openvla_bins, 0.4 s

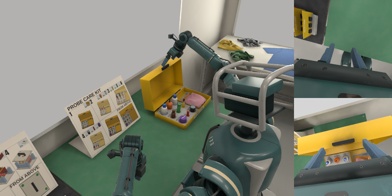R 136 -235 1495, -40 54 74, 59 -47 66, 108. L -52 328 912, -1 83 56, 52 -48 71, 49. Base. Camera 1753, 0 -83 -56

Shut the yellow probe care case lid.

123 135 138 128 126 128 245 128 128 128 128 128 128 113 128 128 128
